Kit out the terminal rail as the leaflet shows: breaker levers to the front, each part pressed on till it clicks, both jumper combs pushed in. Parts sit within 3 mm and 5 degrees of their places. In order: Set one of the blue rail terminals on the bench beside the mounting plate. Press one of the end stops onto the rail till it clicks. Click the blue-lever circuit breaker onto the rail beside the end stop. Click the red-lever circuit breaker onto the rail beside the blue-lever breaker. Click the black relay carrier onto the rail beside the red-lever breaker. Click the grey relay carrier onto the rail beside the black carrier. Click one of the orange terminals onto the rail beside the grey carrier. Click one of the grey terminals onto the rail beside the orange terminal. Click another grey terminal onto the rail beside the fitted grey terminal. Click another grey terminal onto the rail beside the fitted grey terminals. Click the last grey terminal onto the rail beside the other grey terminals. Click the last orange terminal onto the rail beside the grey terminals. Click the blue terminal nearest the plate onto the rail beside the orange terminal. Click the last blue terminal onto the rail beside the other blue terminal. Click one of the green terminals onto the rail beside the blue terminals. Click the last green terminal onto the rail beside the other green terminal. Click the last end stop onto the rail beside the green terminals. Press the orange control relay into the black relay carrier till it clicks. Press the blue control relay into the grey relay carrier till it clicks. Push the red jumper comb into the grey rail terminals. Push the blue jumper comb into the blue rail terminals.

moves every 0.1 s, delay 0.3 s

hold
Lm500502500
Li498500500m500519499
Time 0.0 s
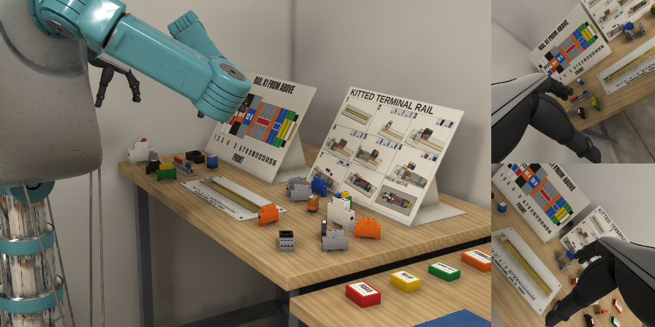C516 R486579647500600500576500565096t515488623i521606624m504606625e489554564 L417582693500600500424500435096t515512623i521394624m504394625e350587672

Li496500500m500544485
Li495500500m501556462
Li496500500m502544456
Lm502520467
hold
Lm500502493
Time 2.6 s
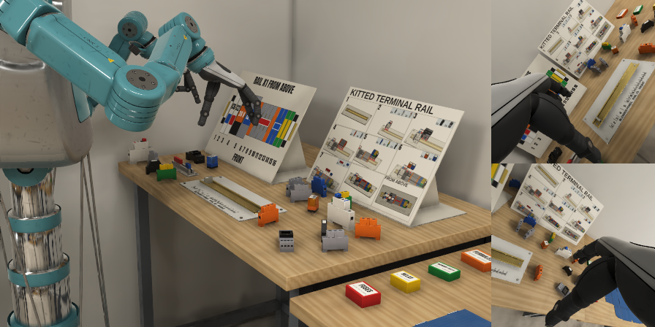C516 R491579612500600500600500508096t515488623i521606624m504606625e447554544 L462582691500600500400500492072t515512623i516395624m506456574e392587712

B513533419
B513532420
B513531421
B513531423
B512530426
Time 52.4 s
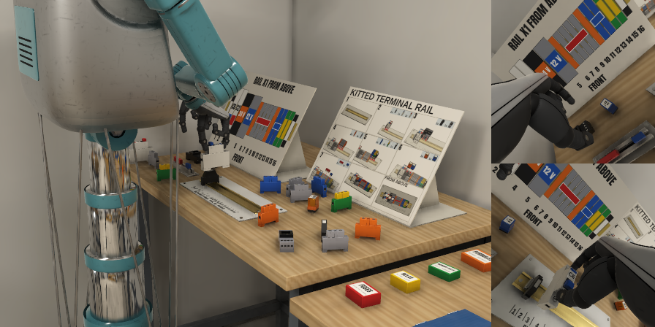C516 R480615699500600500588500548025t515519624i516573625m506545563e487557620 L464613751500600500413500451040t515491624i516416625m506456574e371556731

R500506501499501501500
R499512503498502501500
R499516502
R499517501
R499514501
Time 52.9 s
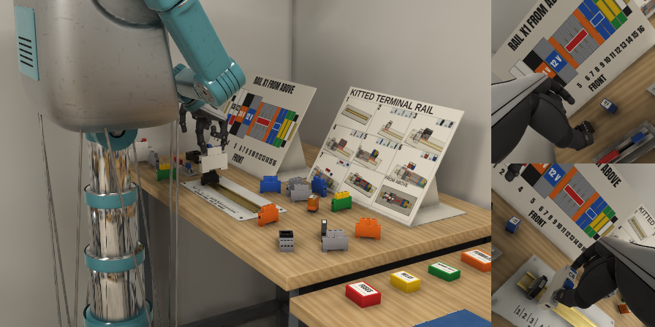C516 R479618699499600499588501548025t515519624i516573625m506545563e485558621 L464613751500600500413500451040t515491624i516416625m506456574e371556731

R499510502t503523495
R499508501
R500508500
R500510500
R500512499
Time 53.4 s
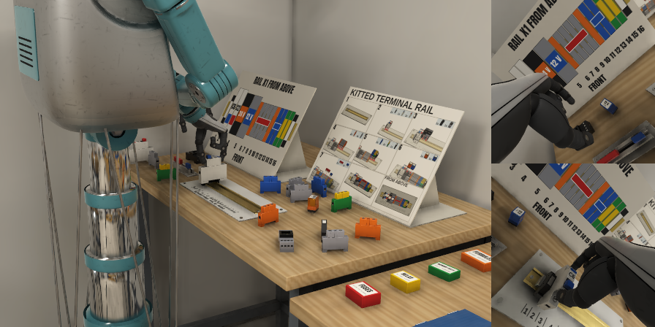C516 R479625700499600498588501548025t515519624i516573625m506545563e482558622 L464613751500600500413500451040t515491624i516416625m506456574e371556731

R500512498499500500500
R500514497t502522495
R500515496
R500515496
R500515495
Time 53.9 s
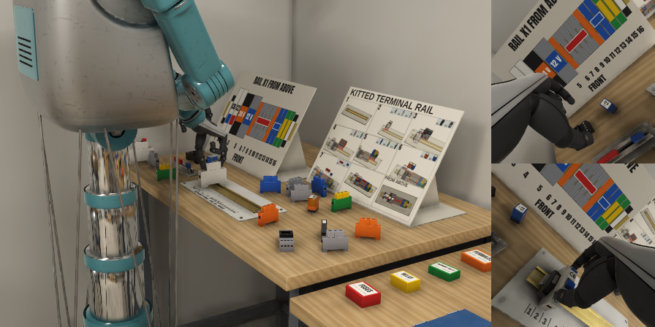C516 R479628700500600499588501548025t515519624i515573625m506545563e480559622 L464613751500600500413500451040t515491624i516416625m506456574e371556731

R500515495e498499502
Re498499502
hold
hold
hold
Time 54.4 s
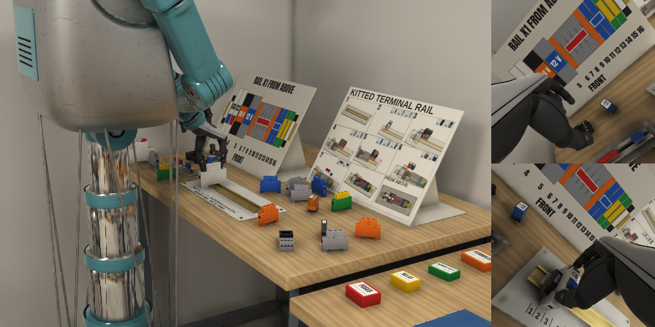C516 R478629700500600499588501548025t514518624i515572624m506545563e480558623 L464613751500600500413500451040t515491624i516416625m506456574e371555731

R500508498t501512498i501489498
R500502500t501500500i500499500
R500501500498500500500t500499500i500501500
R500501500t500499500i500502500
R500500500t500499500i500502500
R500499500t500498500i500502500
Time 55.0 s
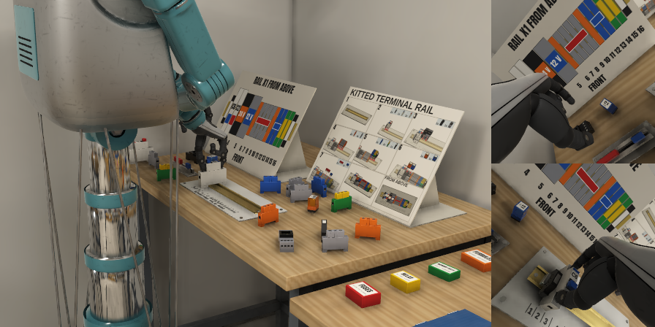C516 R479629700500600497588502548028t514516624i515573624m506545563e480558623 L464613751500600500413500451040t515491624i516416625m506456574e371556731

Rt501493500i500509501m500499504
R500497500t501498500i500504500m500499506
R500489499t501494500i500508500
R502479497t501491500i501510500m500500506
R511471487t501485500i501516500m500500505
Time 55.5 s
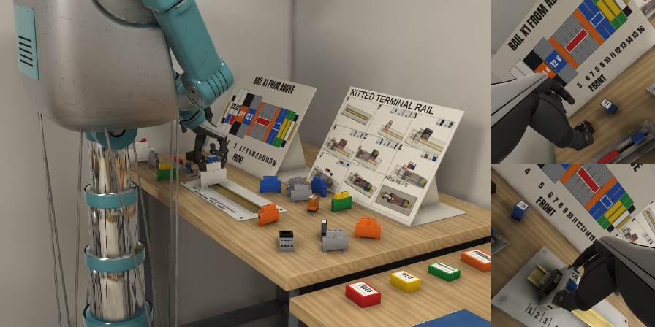C516 R478628700500600497588502548036t514512624i515580625m506544566e480558624 L464613751500600500413500451040t515491624i516416625m506456574e371555731

R520467475t500486500i500514500m500500505e533498473
R529472462501500500500t500491500i500509500e538497462
R536479455e537494452
R538486451e533491448
R539491450500500500500e529488446
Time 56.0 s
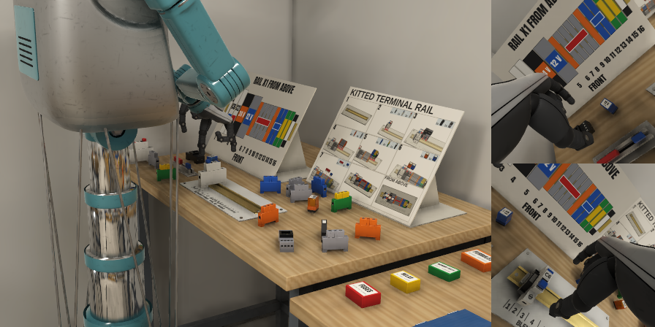C516 R486614690500600498588501548060t515496624i515597625m506543574e493557612 L464613751500600500413500451040t515491624i516416625m506456574e371556731

R539495450e525485444
R539499450500499500500e520482444
R538503451e514480446
R536506454501500500500e509479451
R528509463e504483463
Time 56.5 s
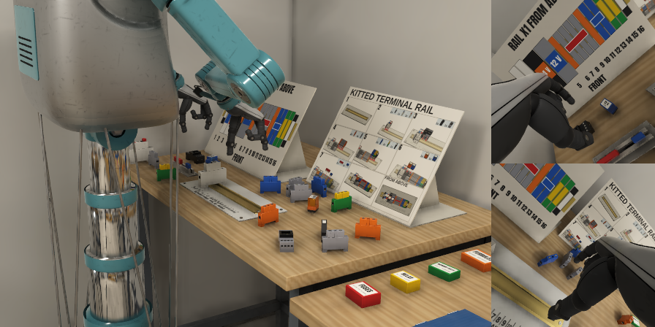C516 R509609661500600499587501549061t515495624i515598625m506544574e508550582 L464613751500600500413500451040t515491624i516416625m506456574e371556731

R519510474e501489476
R511510485
R505509493
R502505498
hold
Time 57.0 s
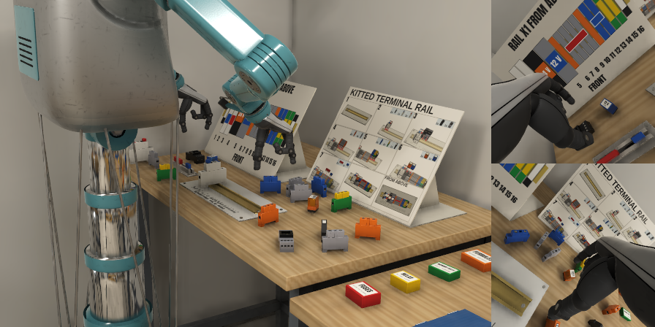C516 R521614646500600500587500549061t515495624i515598625m506544574e510542564 L464613751500600500413500451040t515491624i516416625m506456574e371556731

hold
B500499500
B500491499
B501480499
B501473499
B501477499
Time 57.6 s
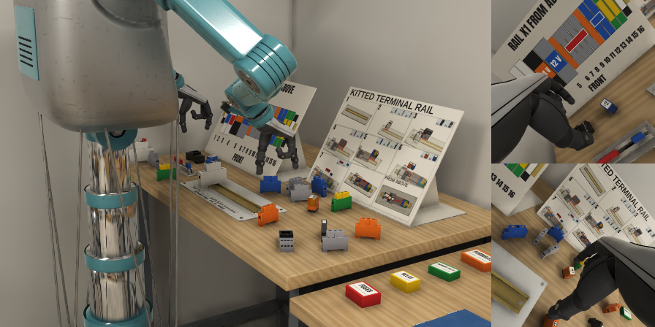C516 R521614645500600500587500549061t515495624i515598625m506544574e511542563 L465614750500600500413500451040t515491624i516416625m506456574e372556730

hold
hold
hold
hold
hold
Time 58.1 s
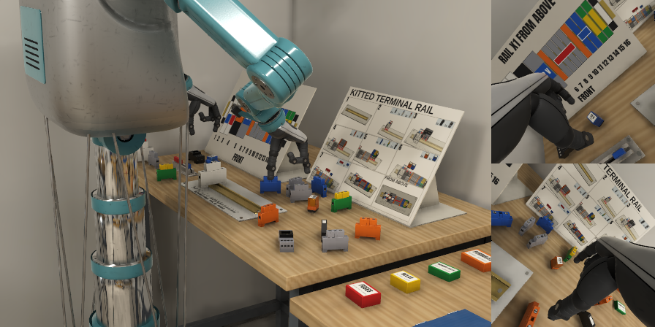C516 R527615636500600500587500549061t515495624i515598625m506544574e515542555 L470613742500600500413500451040t515491624i516416625m506456574e377556723

hold
hold
L495500503500496500500t500498500i500502500
L490500504500491500500t500492500i500508500
L484500507500486500500t500487500i500513500
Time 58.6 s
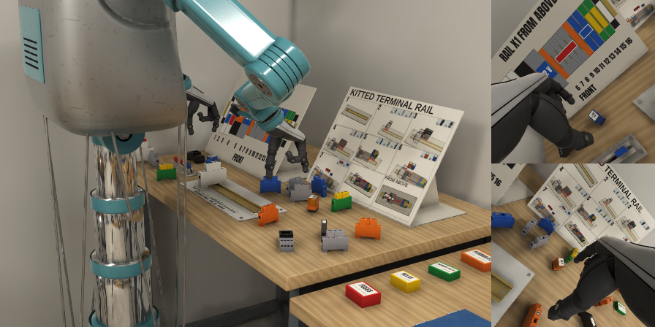C516 R526615637500600500587500549061t515495624i515598625m506544574e515542556 L469613743500600500413500451040t515491624i516416625m506456574e376556723

L479501509500482500500t500488500
L480502509500483500500t500496500i500504500
L485502507500487500500t500502500
L491502504501491501500t500498500i500501500
L495503502501495501500t500495499i500505499
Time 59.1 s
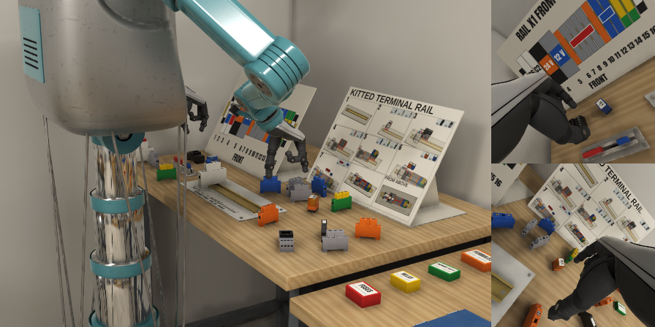C516 R526615637500600500587500549061t515495624i515598625m506544574e515542556 L461614747501600499428500431022t515479624i516428625m506456574e372558716

L497502501500498500500t500499500i500500501
L499501501t500497500i500502500
Lt501491499i501508499m500500498
Lt500498500i500502500m500500501
Lt499501500i499498500m500500501
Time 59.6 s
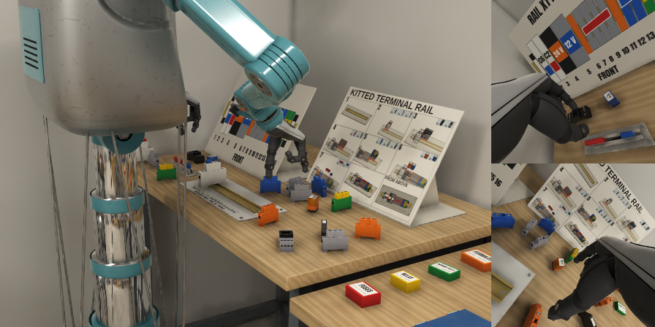C516 R526615637500600500587500549061t515495624i515598625m506544574e515542556 L458615748500600500435500424020t515478624i516428625m506456574e371559713

L499498504501496500500t499505501i499495501
L495495515501488499500
L489492528501477497500e509511482
L476491537502466497500e514516471
L460493537501457498500e518518465
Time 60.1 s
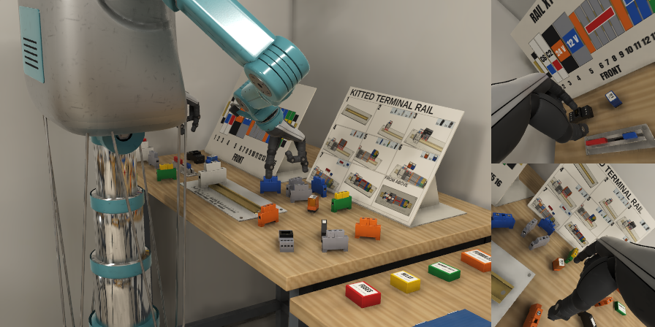C516 R526615637500600500587500549061t515495624i515598625m506544574e515542556 L458614751501600501441501419019t515477624i515429625m506457574e372560712

L446498531500451499500e521517462
L437504519499451500500e522514462
L437508505498456502500e520510466
L447510495497465503500e516506473
L465507493498477503500e511503483
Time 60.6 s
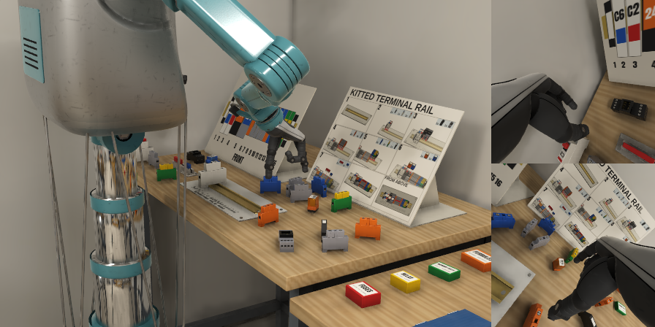C516 R526615637500600500587500549061t515495624i515598625m506544574e515542556 L435611768504600502515502401020t515478625i515429625m506457574e381568694

L484503496499489502500
hold
hold
hold
L500508501t500499500i500501500e495499504
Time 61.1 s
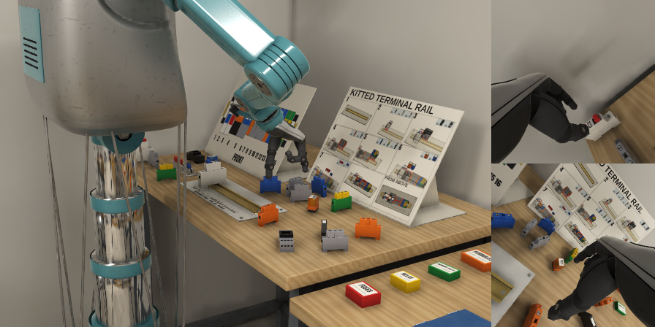C516 R526615637500600500587500549061t515495624i515598625m506544574e515542556 L419614766501600500550500413020t515478625i515429625m506457574e385570686

L501516501500501500500e489498509
L500520501e488497511
L500520501e489496512
L501520501e491496512
L500519500e492497511
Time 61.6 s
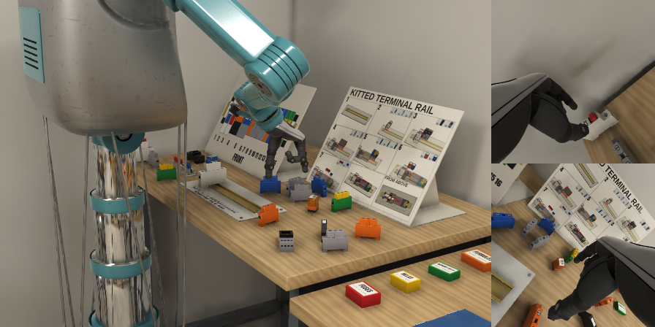C516 R526615637500600500587500549061t515495624i515598625m506544574e515542556 L419620766500600500549500413019t515477625i515429625m506457574e382569689

L500515500e496498507
L499511500
L500506500
hold
hold
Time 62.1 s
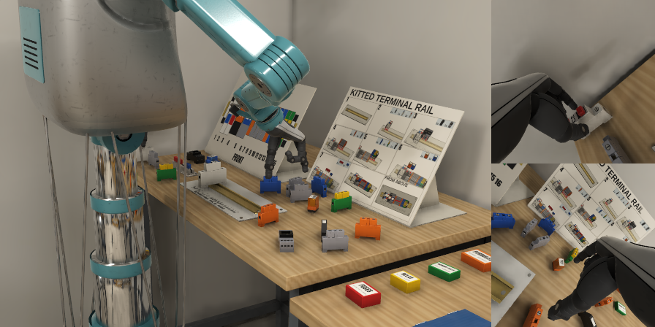C516 R526615637500600500587500549061t515495624i515598625m506544574e515542556 L419629767500600500549500413019t515477625i515429625m506457574e379567694

Lt500497500i500503500
Lt500494500i500505500
hold
Lt500495500i500505500
Lt500495500i500505500
Lt500496500i500505500
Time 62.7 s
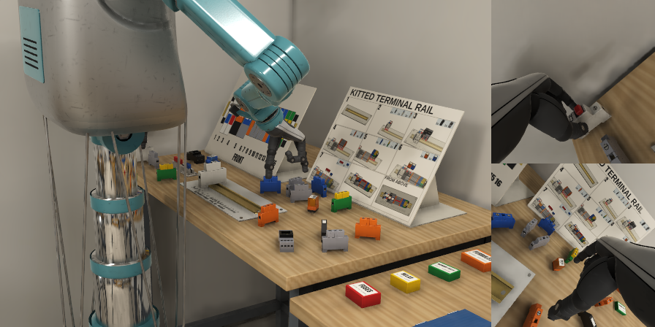C516 R526615637500600500587500549061t515495624i515598625m506544574e515542556 L419629766500600500549500413012t515472625i516433625m506457574e379568694

Lt500495500i500505500
Lt500497500i500506500
Lt500496499i500504499
Lt501489496i502511496m500500497
Lt502482493i503516493
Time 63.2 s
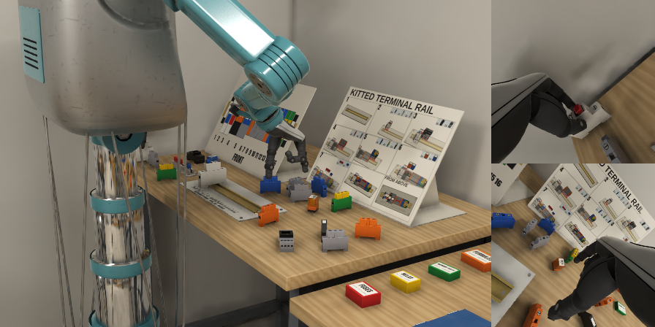C516 R526615637500600500587500549061t515495624i515598625m506544574e515542556 L419629766500600500549500413005t515468625i515438626m506457574e379568694

Lt502481493i503517493m500500497
Lt502481493i503517493m500500497
Lm500500497
Lm500500497
Lt501482494m500500497
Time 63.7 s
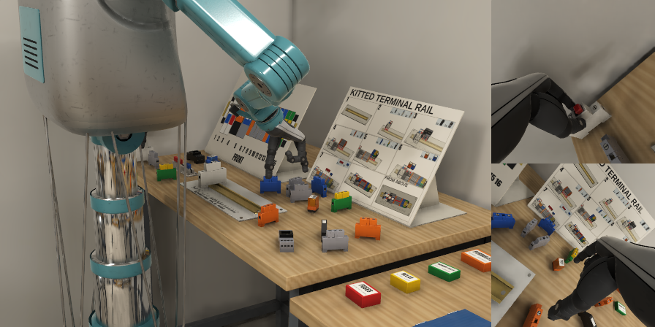C516 R526615637500600500587500549061t515495624i515598625m506544574e515542556 L419630766500600500549500413003t516467624i516440625m506456571e379568694

hold
L500498500m500500497
L500488500
L500476500t502482494m500500497
L501463500500502501500
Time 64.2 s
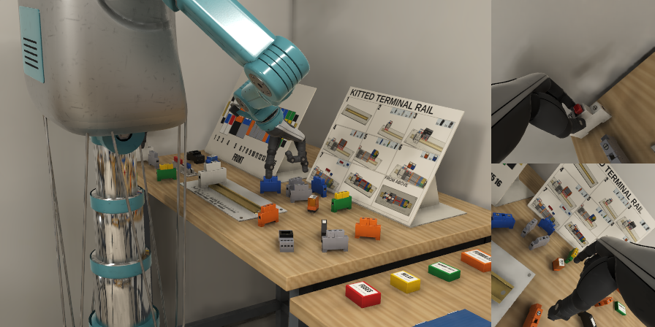C516 R526615637500600500587500549061t515495624i515598625m506544574e515542556 L419629766500600500549500413003t515466624i516440625m506456567e379568694

L502456501500506501500
L506459503500515500500m500499498e482492511
L510467503500524500500e475488515
L513476503500529500500e473485517
L514484504500531500500e474482518
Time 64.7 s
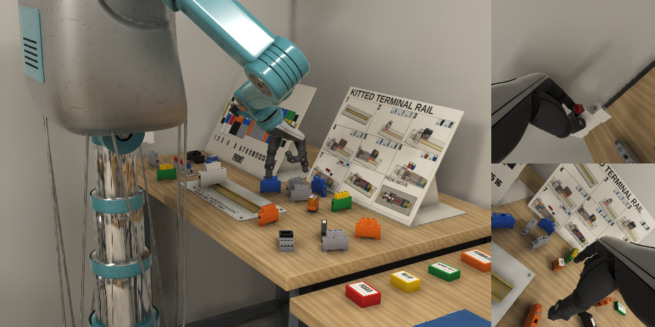C516 R526615637500600500587500549061t515495624i515598625m506544574e515542556 L421609767500600500534500406004t515466624i516440625m506455563e374565696

L514490504500532500500
L514493504499533499500
L514497504499533499500
L514500505500532499500
L514504505500532500500
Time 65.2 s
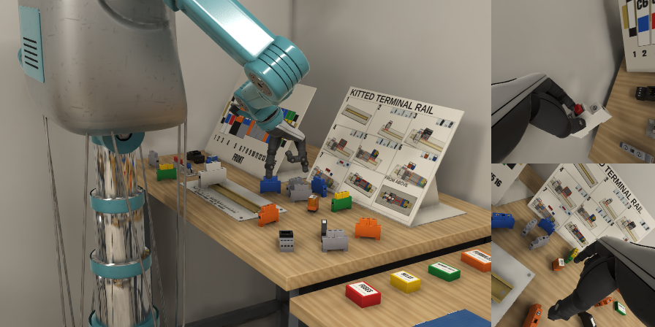C516 R526615637500600500587500549061t515495624i515598625m506544574e515542556 L428602769500600500481500402004t515466624i516440625m506455563e361556706

L514508504500533500500
L514514504499532499500
L513521504499530499500
L510531504500523499500
L506540503500514499500
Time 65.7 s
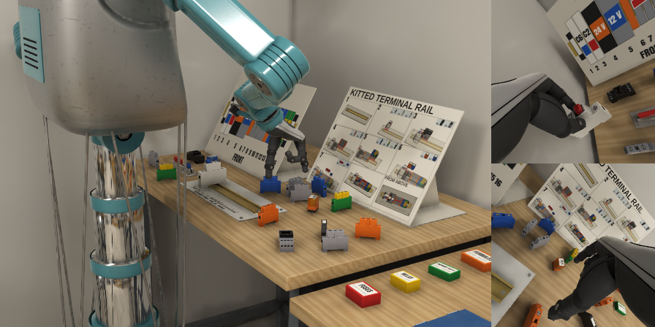C516 R526615637500600500587500549061t515495624i515598625m506544574e515542556 L436607771500600500424499435004t515466624i516440625m506455563e355542722

L503542501500507500500
L501536500
L500525500
L499515500
L500507500
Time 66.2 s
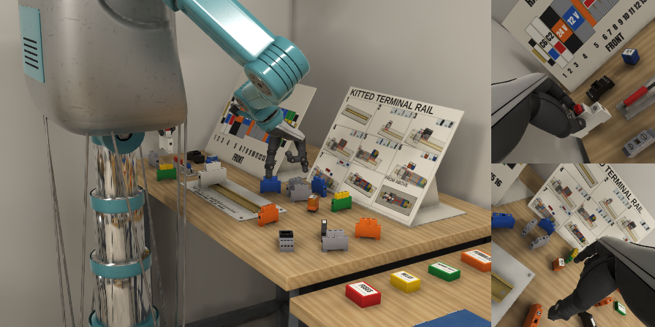C516 R526615637500600500587500549061t515495624i515598625m506544574e515542556 L439627772500600500413500451004t515466624i516440625m506455563e363542730

L500502499
Lt503482494
hold
Lt503486496i502513496
Lt500495499i500505499
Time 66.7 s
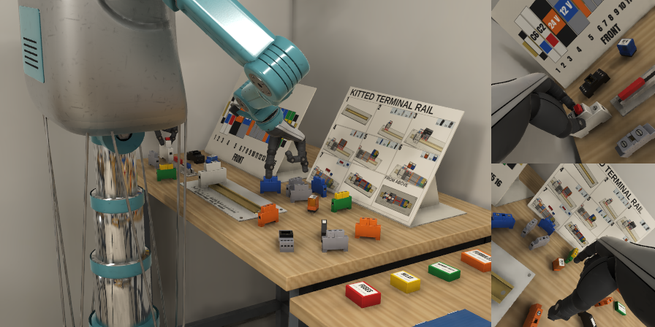C516 R526615637500600500587500549061t515495624i515598625m506544574e515542556 L439629772500600500413500451004t515466624i516440625m506455563e364544729

Lt499500500i500499500
Lt499501500i500499500
Lt499502500i500498500
Lt500502500
Lt500506499i500495499m500500502
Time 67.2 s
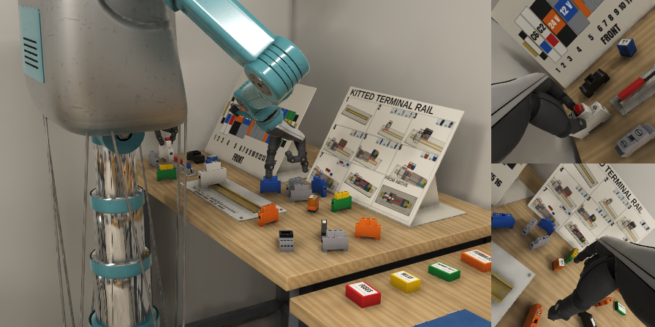C516 R526615637500600500587500549061t515495624i515598625m506544574e515542556 L439629771500600500413500451007t515468625i516437626m506455563e364544729

Lt500508500i499493500
Li499493500m500501507
Lm500500506
Lm500500506
Lm500500502
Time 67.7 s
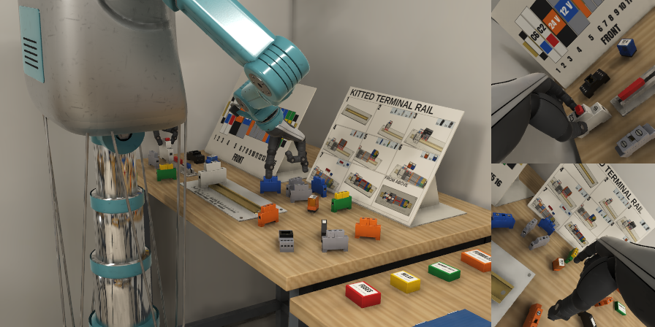C516 R526615637500600500587500549061t515495624i515598625m506544574e515542556 L439629771500600500413500451018t515476624i515430625m506456567e364544729

L500499500500499500500t500502500i500499500m500500502
L501491500500495500500t500504500i500496500m500500502
L501483499500489500500t500502500i500498500
L500480499500479500500t500507500i500494500m500500502
L499483500500472500500t500502500i500499500
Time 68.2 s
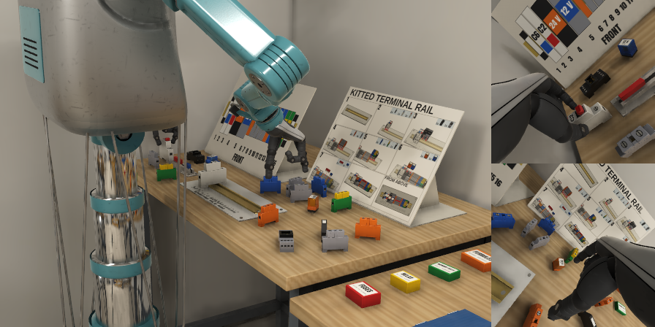C516 R526615637500600500587500549061t515495624i515598625m506544574e515542556 L439626772500600500416500446022t515479624i515427626m506456572e364545728

L499488501501468500500t500507500i500494500m500501502
L500492501501467500500t501501500i500499500
L501496500500467501500t501505500i500495500
L501498500500467501500t500501500i500499500e532523474
L501498500500468500500t500505500i500495500
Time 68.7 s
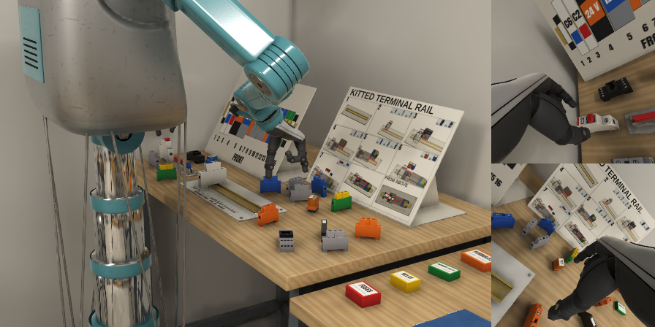C516 R526615637500600500587500549061t515495624i515598625m506544574e515542556 L439620772501600500451500413030t515484625i515422626m506456574e367559709

L502498500501468500500t500502500i500498500
L502499499500468501500t500504500i500496500
L502500499500468501500t500502500i500498500e532507498
L502500500500471501500t500503500i500497500e523503508
L501500501500475501500e518500511
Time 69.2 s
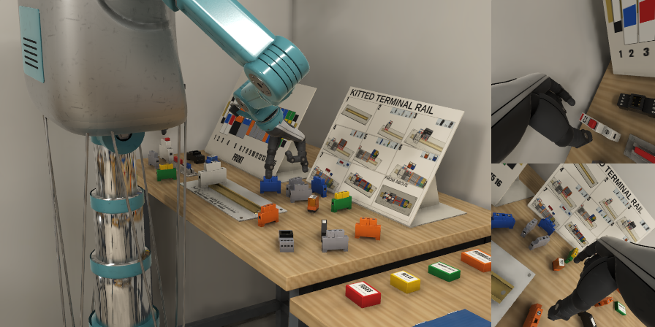C516 R526615637500600500587500549061t515495624i515598625m506544574e515542556 L439618771501600499516499401036t515489625i515418626m506457574e386569697

L500500500500482500500
L500499500501490500500
L501500499500496500500
L500500500
hold
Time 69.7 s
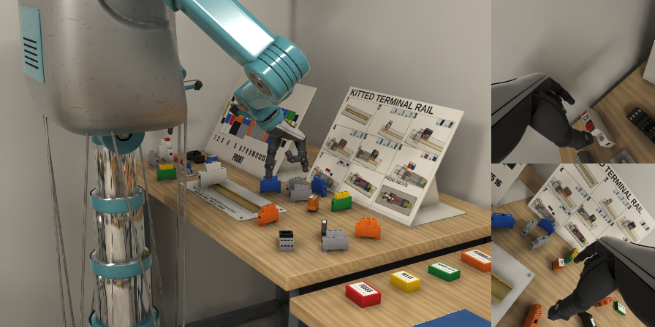C516 R526615637500600500587500549061t515495624i515598625m506544574e515542556 L439618772500600500549500413040t515491625i515415626m506457574e396569700

L500500500
L500501500t500497500i500502500
L500506501500501500500
L500512501500502501500t501490499i501509499m500500498
L500516501500502501500t500498500i500503500m499500500
L500518502501502500500t501492499i501508499m500500499
